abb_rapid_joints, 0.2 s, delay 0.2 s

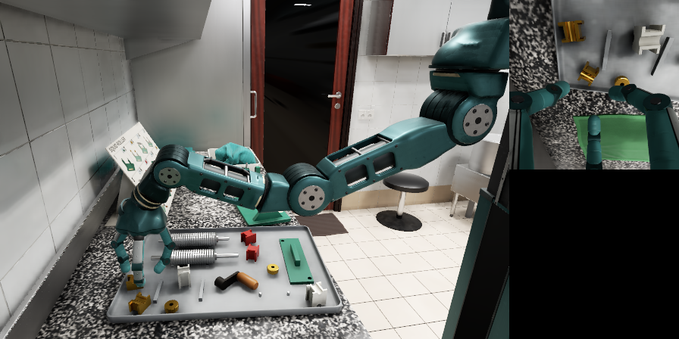R joints -18 60 52 -14 -73 -148, 699 189 942, 3 14 -99, -98 21 0, 54, tips 0 -45 152, 27 15 152, -27 15 152. Torso joints 617. Base. Camera 393 691 1358, 14 -93 -33, -99 -15 1
MoveAbsJ [-17.6,59.5,51.7,-13.7,-72.7,-147.9], vmax, fine, tool0;
g_MoveTo 54.2;
Set_thumb [0.0,-44.6,152.5];
Set_index [26.6,15.4,152.0];
Set_middle [-26.7,15.4,152.3];
Set_torso [616.9];
Set_base [0.0,0.0,0.0];

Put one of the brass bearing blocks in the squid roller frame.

MoveAbsJ [-17.6,59.7,51.9,-13.7,-73.1,-148.0], vmax, fine, tool0;
g_MoveTo 54.6;
Set_index [26.1,15.2,151.8];
Set_middle [-27.2,15.2,152.4];
Set_torso [591.4];
Set_base [0.1,0.0,0.0];
